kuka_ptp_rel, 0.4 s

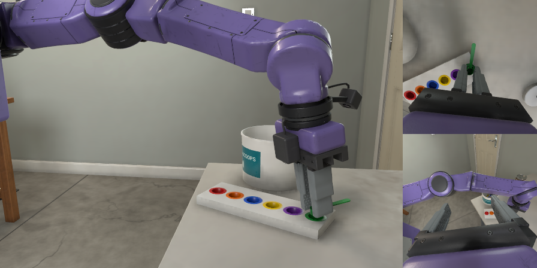R joints 139 66 72 141 98 30 10, 376 -14 343, 40 84 -38, 91 -42 2, 94. L joints 98 -12 46 33 103 81 38, 666 7 36, 17 5 -98, 40 -92 2, 17. Torso joints 674. Camera 543 -497 262, -8 97 -24, 100 8 -1

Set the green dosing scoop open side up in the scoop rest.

L: PTP_REL {A1 -0.71, A2 -0.31, A3 -0.06, A4 -0.96, A5 -0.09, A6 0.00, A7 -0.33}
L: GRIP(32.0)
